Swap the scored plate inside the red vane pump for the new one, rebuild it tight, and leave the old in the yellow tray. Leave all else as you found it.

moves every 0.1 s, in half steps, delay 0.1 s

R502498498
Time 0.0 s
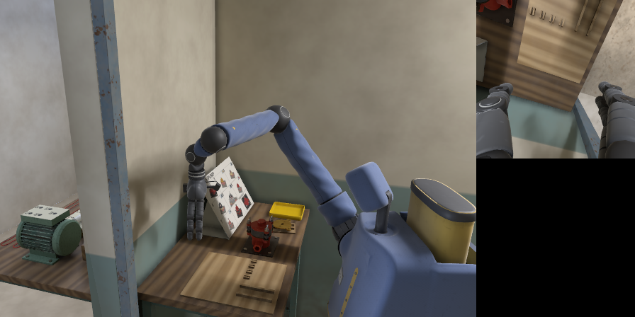C517 R468661563500600499499499400152t500408677i515590678m485590678e546578642

R502496498
R502490498e497496503
R503484497e497488503
R503478497e497482503
R502472500e496476501
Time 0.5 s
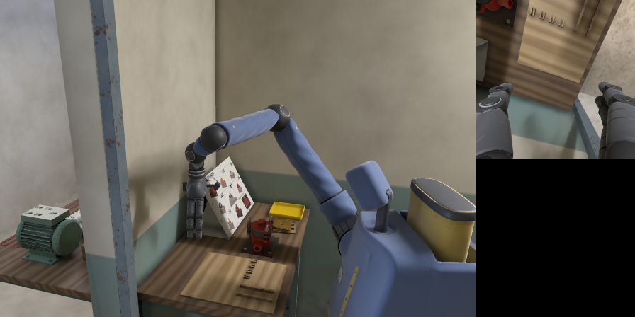C517 R468659563500600499499499400152t500408677i515590678m485590678e546575642

R502464500e496470501
R502458498e496466501
R502452498e498462500
R503448497e500458498
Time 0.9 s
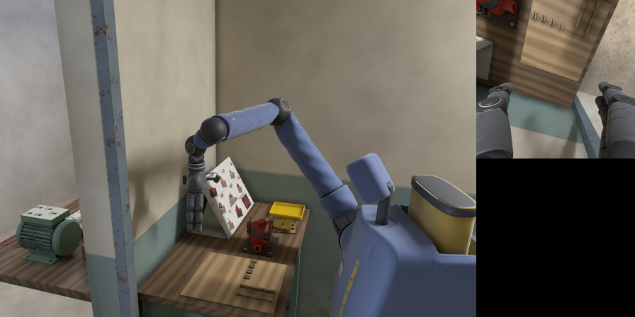C517 R468650563500600499499499400152t500408677i515590678m485590678e546566642

R503448497e500458498
R502454498e496462501
R502458498e496462501
R502458498e496462501
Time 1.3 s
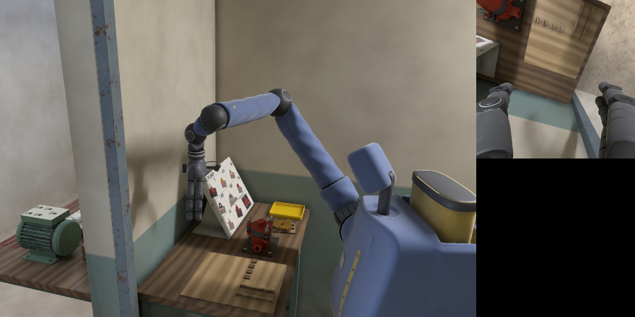C517 R468640563500600499499499400152t500408677i515590678m485590678e546557641

R503458497e496462501
R503456497e496462501
R502454498e496462501
R502458498e496462501
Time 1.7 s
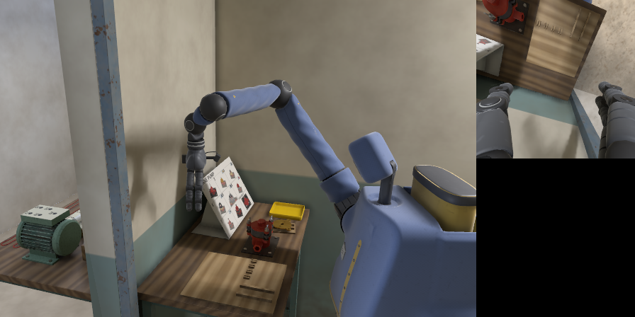C517 R468631563500600499499499400152t500408677i515590678m485590678e546548641

R503458497e496462501
R503458497e497462503
R502456498e496462501
R502456498e496462501
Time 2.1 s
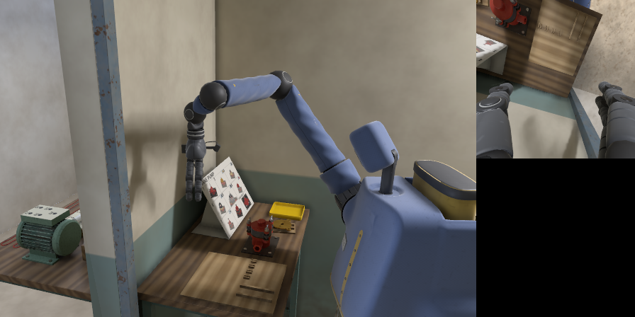C517 R468622563500600499499499400152t500408677i515590678m485590678e546538641

R503454497e496462501
R503456497e496462501
R502460498e497464503
R502460498e497464503
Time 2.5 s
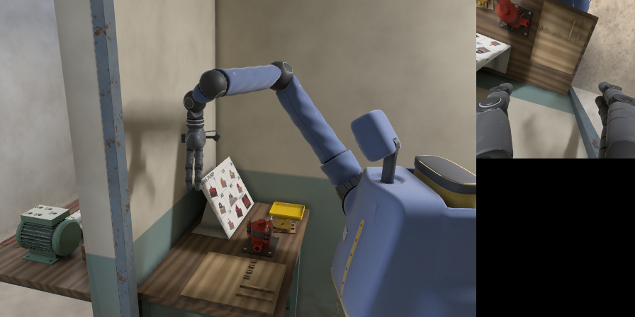C517 R468612563500600499499499400152t500408677i515590678m485590678e546529641

R503456497e498462500
R503456497e498462500
R503458497e496464501
R502460498e495464503
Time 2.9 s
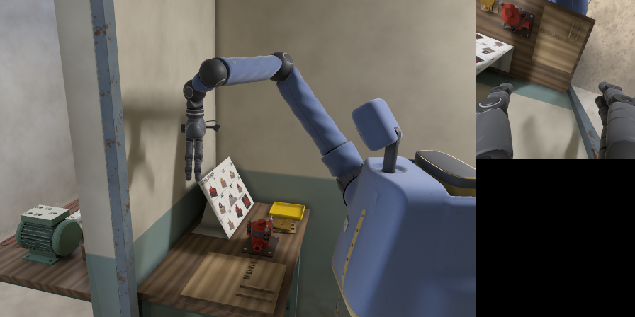C517 R468603563500600499499499400152t500408677i515590678m485590678e546520641

R502458498e495462503
R503456497e496460501
R503454497e496462501
R503456497e496462501
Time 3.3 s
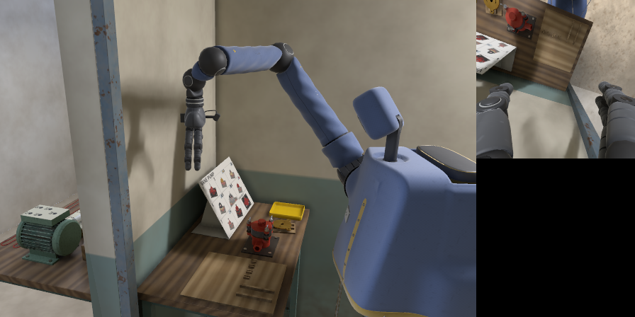C517 R468594563500600499499499400152t500408677i515590678m485590678e546511641

R503456497e496462501
R502456498e496462501
R502458498e496464501
R503458497e496464501
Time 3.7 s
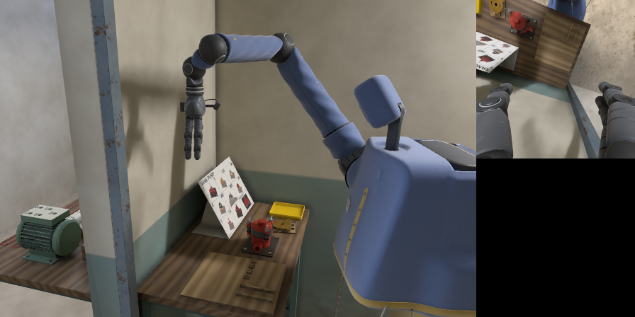C517 R468585564500600499499499400152t500408677i515590678m485590678e546502641

R503458497e496464501
R503458497e496464501
R503460497e496464501
R503460497e496464501
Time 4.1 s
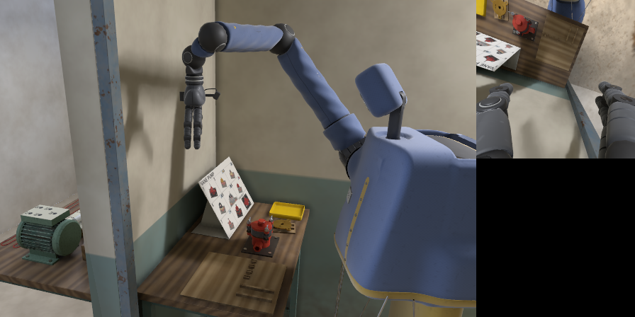C517 R468576563500600499499499400152t500408677i515590678m485590678e546493641

R502460498e494464501
R502462498e493466504
R503468497e493468506
R503476497e495476505
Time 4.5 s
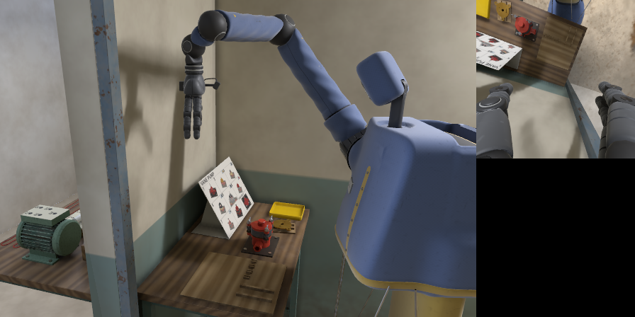C517 R468568564500600499499499400152t500408677i515590678m485590678e546485642

R503482497e495486503
R503488497
hold
hold
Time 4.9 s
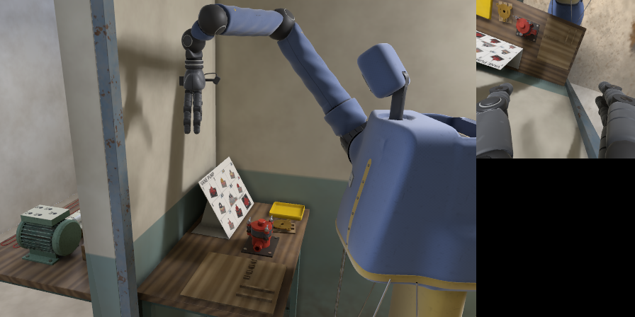C517 R468566563500600499499499400152t500408677i515590678m485590678e546483642

hold
hold
B497504496
B491513489
B485523481
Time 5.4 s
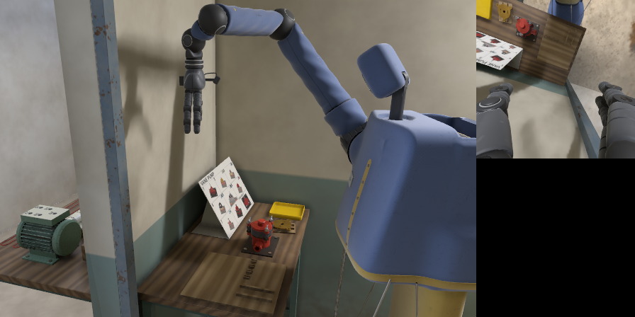C517 R469566564501600499498499400152t500408677i515590678m485590678e549483641

B479531474
B474539467
B470546461
B467550458
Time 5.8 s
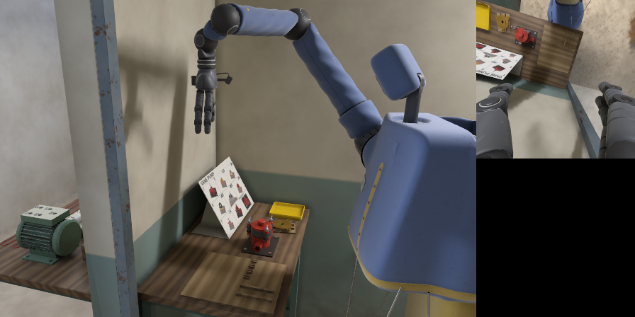C517 R483565563500600499489499401152t500408677i515590678m485590678e571482632

B466553456
B466553455
B466552456
B468548460
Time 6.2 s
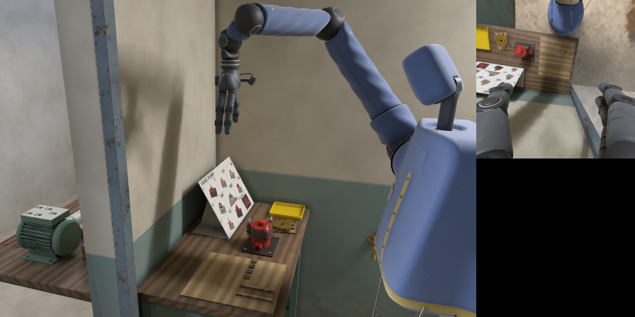C517 R502566560500600499476499403152t500408677i515590678m485590678e599483617

B472543464
B476536469
R498500500 B481528476
B487519485
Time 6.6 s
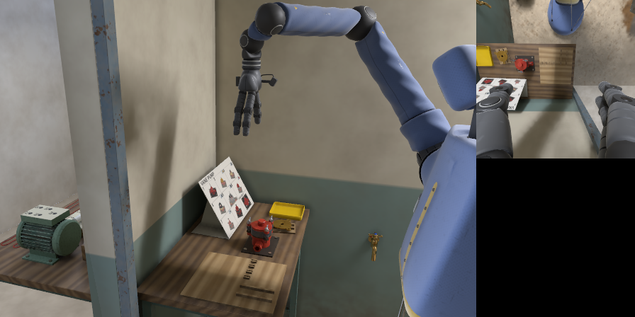C517 R517566556500600499466499406152t500408677i515590678m485590678e617483604

B494509493
hold
hold
hold
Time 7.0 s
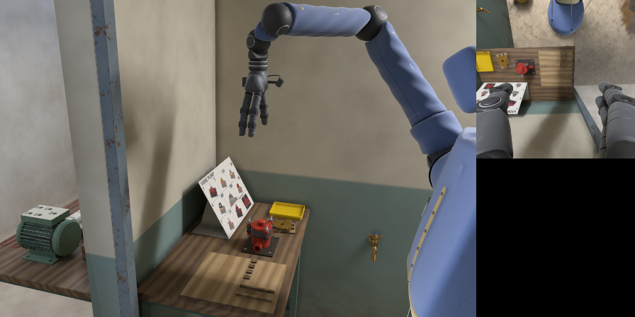C517 R519566556500600499464499407152t500408677i515590678m485590678e620483602

hold
R504494491
hold
hold
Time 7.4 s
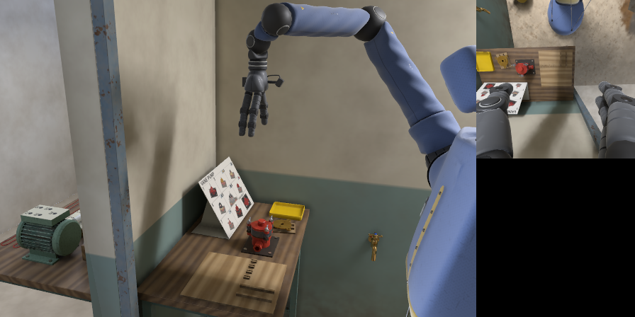C517 R520566556500600499464499407152t500408677i515590678m485590678e620483602

hold
hold
R503498495
hold
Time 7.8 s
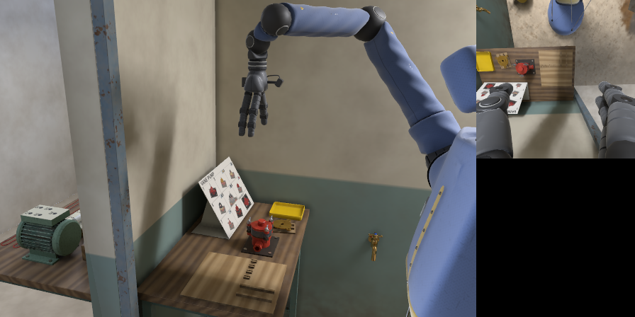C517 R519566556500600499464499407152t500408677i515590678m485590678e620483602

hold
hold
R499510504t500502500i500498500m500498500e504498499
R497528515t500511500i500489500m500489500e512492497
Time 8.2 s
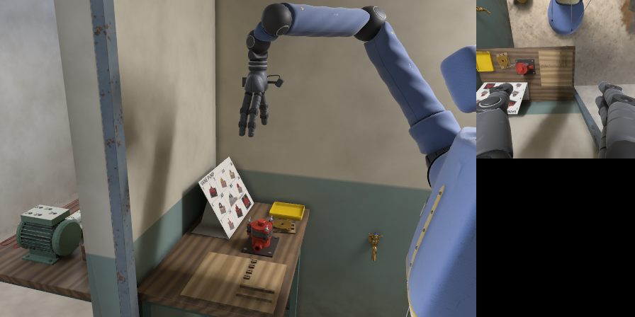C517 R519566556500600499464499407152t500408677i515590678m485590678e620482602

R496548529500498500500t500512500i500488500m500488500e516492501
R497568544t500510499i500490499m500490499e509512523
R494588557500498502500t500508499i500490499m500490499e496538548
R491602565500496502500t500506500i500489500m500489500e486552560
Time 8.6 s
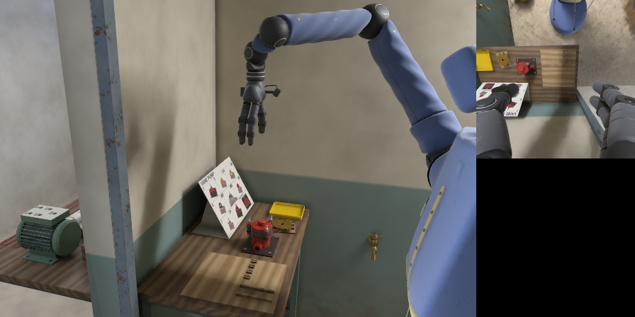C517 R518579564501600499465500406132t500422677i515576678m485576678e622485606

R492602567t500506500i500488500m500488500e486554558
R493598561500498502500t500507500i500488500m500488500e482562561
R493598561500498502500t500507500i500488500m500488500e481568563
R493600563502496502500t500508500i500488500m500488500
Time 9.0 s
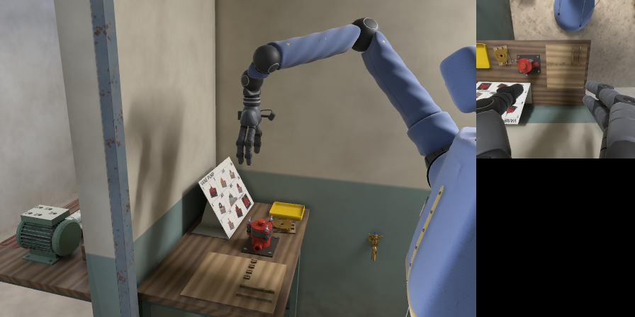C517 R516603580501600499467499406108t500430677i515561678m485561678e618497619

R494604567502496502500t500508500i500495500m500495500
R492606567t500509500i500495500m500495500e483564545
R490606568500498502500t500509500e484562540
R490606568500496502500t500505500i500499500m500499500e484562538
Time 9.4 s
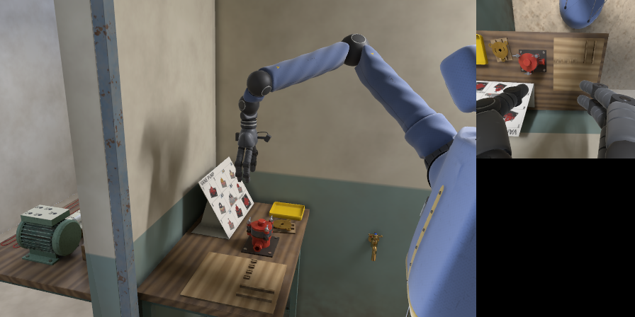C517 R514627595501600499469500405090t500440677i515553678m485553678e614510628

R492604567t500504500i500494500m500494500e483562536
R492602567502496502500t500499500i500499500m500499500
R493594561t500503500i500497500m500497500e485584544
R492582551t500515499i500490499m500490499e494606557
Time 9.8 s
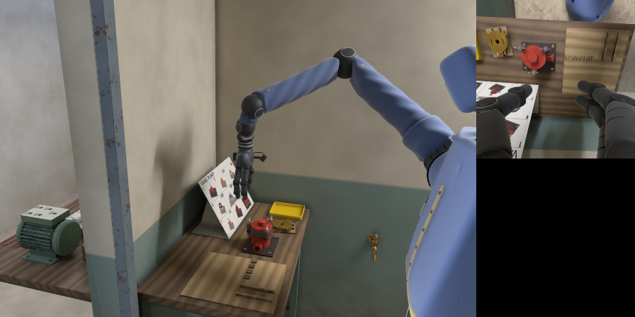C517 R512651611501600500472500404083t500444677i515549678m485549678e611525636

R496560540t500501500i500501500m500501500e498598549
R499538525502498502500t500499500e500562531
R500514508e498524511
R502502498
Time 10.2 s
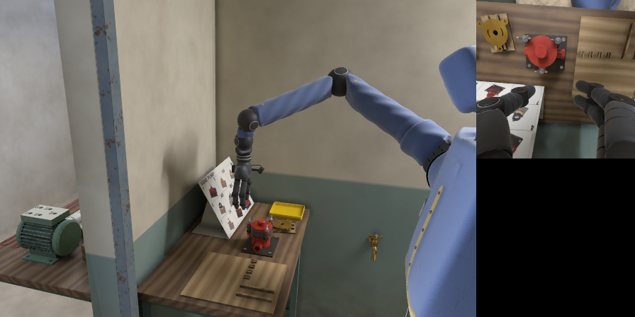C517 R511663619500600500473500404078t500448677i515549678m485549678e610538643

R501496496
hold
hold
hold
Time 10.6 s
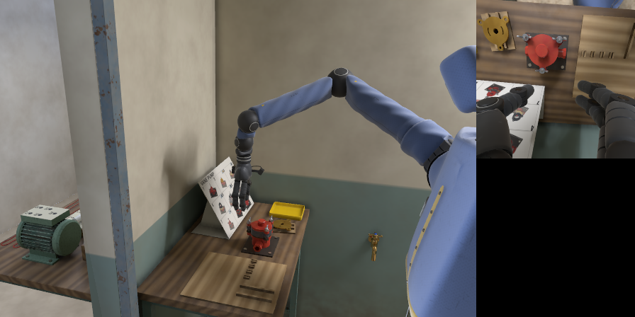C517 R511663619500600501473501404079t500448677i515550678m485550678e610538643

R501496496
R503494493
hold
hold
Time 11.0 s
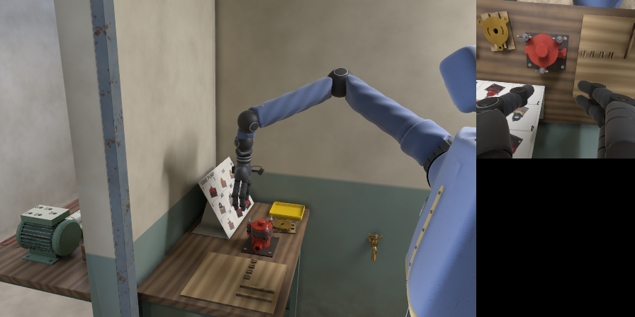C517 R511663619500600501473501404079t500448677i515550678m485550678e610538643

hold
R509504486
R520514471
R535528452
